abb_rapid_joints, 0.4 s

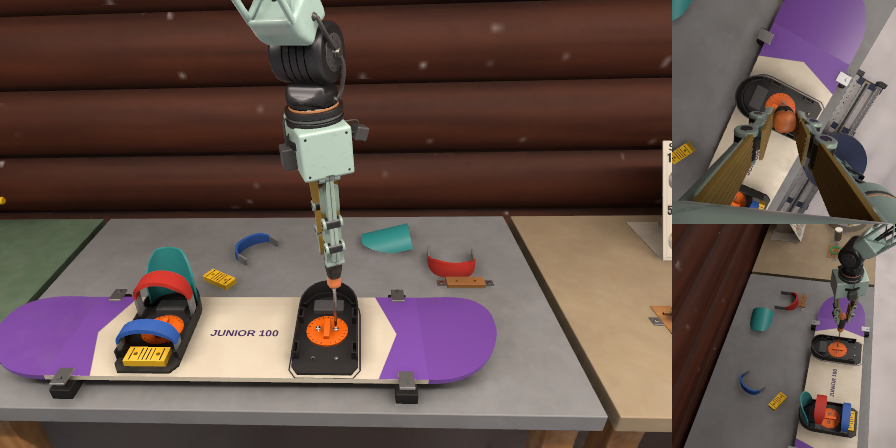R joints 27 25 115 -4 37 48, 617 -315 248, 2 -6 -100, -95 -32 0, 32. Torso joints 145. Camera -93 -367 717, 86 5 -51, 4 -100 -3
MoveAbsJ [26.9,25.4,115.2,-4.3,37.1,47.9], vmax, fine, tool0;
g_MoveTo 31.9;
Set_torso [144.6];

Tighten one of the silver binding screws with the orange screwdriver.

MoveAbsJ [27.9,25.0,115.9,-1.5,35.9,9.7], vmax, fine, tool0;
g_MoveTo 16.9;
